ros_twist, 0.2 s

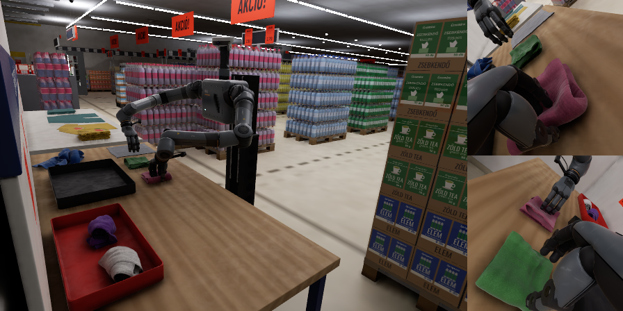R 548 -173 91, 0 14 -99, 7 99 14, 60, tips 17 9 124, 27 85 125, 6 85 125, -16 85 121. L 531 165 27, -1 -12 -99, 1 99 -12, 29, tips 17 -24 124, 26 -70 125, 6 -70 124, -14 -68 121. Base. Camera 1007 1384 537, -58 -76 -29, -80 59 4

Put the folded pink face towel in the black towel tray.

right_twist: {linear: {x: 0.000, y: 0.000, z: 0.000}, angular: {x: 0.00, y: 0.00, z: 0.00}}
right_gripper: {position: 0.059}
right_thumb: {thumb_x: 0.000, thumb_y: 0.000, thumb_z: 0.000}
right_index: {index_x: 0.000, index_y: 0.000, index_z: 0.000}
right_middle: {middle_x: 0.000, middle_y: 0.000, middle_z: 0.000}
right_ring: {ring_x: 0.000, ring_y: 0.000, ring_z: 0.000}
left_twist: {linear: {x: 0.000, y: -0.010, z: 0.004}, angular: {x: 0.17, y: 0.00, z: 0.00}}
left_gripper: {position: 0.022}
left_thumb: {thumb_x: 0.000, thumb_y: -0.009, thumb_z: 0.000}
left_index: {index_x: -0.001, index_y: 0.012, index_z: 0.000}
left_middle: {middle_x: 0.000, middle_y: 0.009, middle_z: 0.000}
left_ring: {ring_x: 0.000, ring_y: 0.005, ring_z: 0.000}
cmd_vel: {linear: {x: 0.000, y: 0.000}, angular: {z: 0.00}}
